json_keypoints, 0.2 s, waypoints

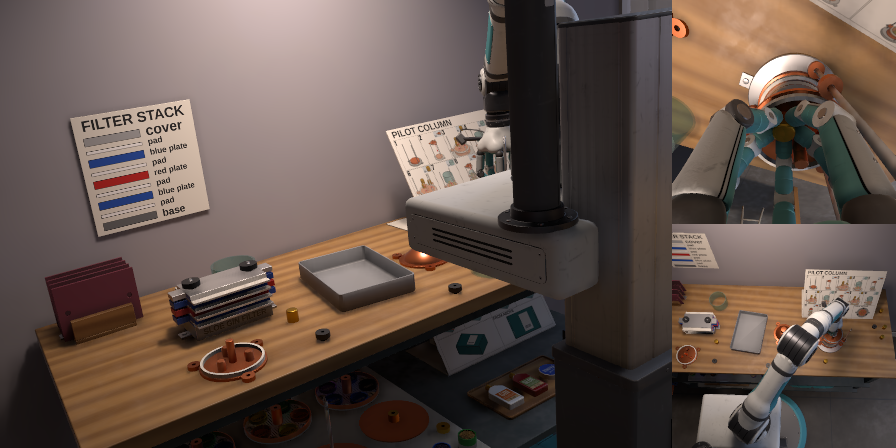R 536 -348 122, 0 0 -100, -49 -87 0, 16, tips 0 -16 145, 15 -5 145, 10 13 145, -10 13 145, -15 -5 145. Base. Camera -559 731 515, 84 -47 -28, -51 -85 -12
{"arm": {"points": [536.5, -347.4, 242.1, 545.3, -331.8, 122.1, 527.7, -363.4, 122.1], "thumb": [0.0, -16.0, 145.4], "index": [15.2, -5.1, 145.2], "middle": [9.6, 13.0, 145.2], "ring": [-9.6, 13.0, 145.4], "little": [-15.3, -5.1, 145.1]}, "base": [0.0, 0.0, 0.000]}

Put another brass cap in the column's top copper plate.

{"arm": {"points": [536.6, -346.9, 239.8, 544.9, -331.7, 119.7, 527.9, -362.2, 119.8], "thumb": [0.0, -17.0, 145.4], "index": [15.3, -5.1, 145.2], "middle": [9.6, 13.1, 145.2], "ring": [-9.6, 13.1, 145.5], "little": [-15.4, -5.1, 145.2]}, "base": [-0.1, -0.2, 0.000]}
